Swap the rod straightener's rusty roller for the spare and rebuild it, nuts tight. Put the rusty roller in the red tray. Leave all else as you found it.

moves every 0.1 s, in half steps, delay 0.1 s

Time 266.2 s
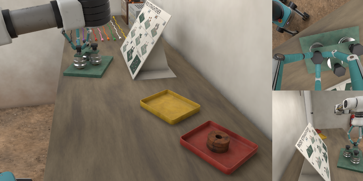C527 R437586524500600500583500556024t500482697i515509698m485510698e467530442

R496502500500646500500
R496502500498646501500
R496502500500646500500
R496502502500646500500i452474471m546471471
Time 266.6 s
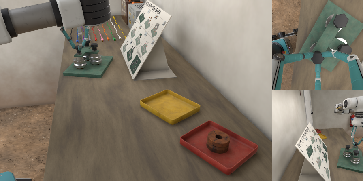C527 R437586524500600500594500466024t500482697i516509698m485510698e467528442

R496502502500646500500e500488496
R496502502500646500500
R496502502500646500500
R496502502500646500500
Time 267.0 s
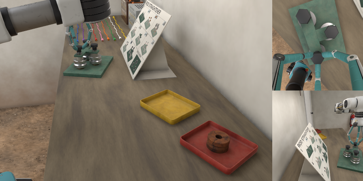C527 R437586524501600500538500407024t500481697i515509698m485510698e466526442

R496502502501646502500
R496502502501646502500
R496502502500646500500
R496502502500646500500
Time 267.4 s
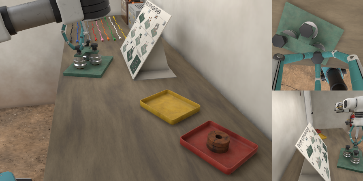C527 R437586524500600500456500410024t500481697i515509698m485510698e466524441

R496502502500646500500e499486494
R496502502502646499500
R496502502500646500500
R496502502500646500500i451474470
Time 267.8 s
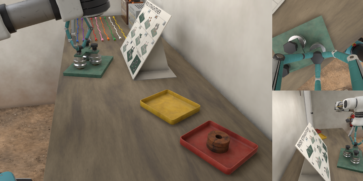C527 R437586524500600500407500462024t500481697i515509698m485509698e466522441

R498502501500636500500
R498502501499620498500
R498502501499590498500
R498502501500552500500
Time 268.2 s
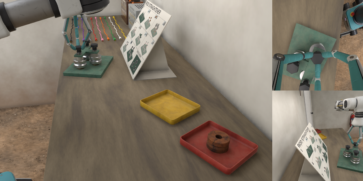C527 R437586524500600500409500542023t500481697i515509698m485509698e465519441

hold
R498502501500506500500
hold
hold
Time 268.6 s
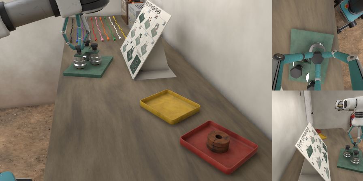C527 R437586524500600500414500550023t500481697i515509698m485509698e465519440

Rt500526491i462480480m537478480
R498502501500498500500t500509497i486493495m513492495
R498502501500496500500t500499500i500500501m500500501
Rt500499500i501501500m499501500
R498502501499494498500t500499500i501501500m499501500
R498502501499488498500t500498500i501501500m499501500
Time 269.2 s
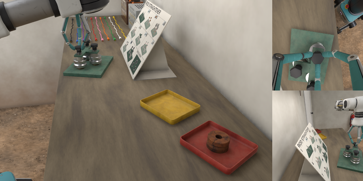C527 R437586524499600500413499549028t500479698i517510699m483510699e465519440

R496500500501450497500t500496500i502501500m497501500e501500497
R496498500502408499500i503501500m497501500
R497496499500372500500t500499500m498501500
R498496501500360500500t500499500i504502500m497502500
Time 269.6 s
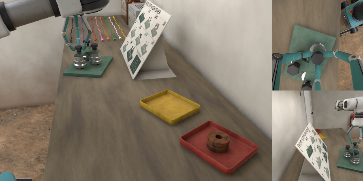C527 R437587524500600500404500528034t500475698i519512699m480512698e465519440

R498496501500356500500t500498501
R496498502500356500500i503501501m497502501
R497498499499356498500t500498502i502501501
R497498499499356498500
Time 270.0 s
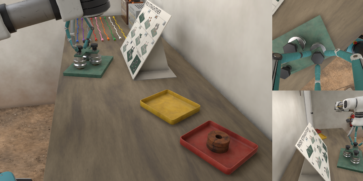C527 R437587524500600500420500440041t500473699i524514699m477514699e466523441

R497496499499354498500t500499500
R496496500500354500500t500499500
R496498502500354500500e502508499
R496498502500356500500
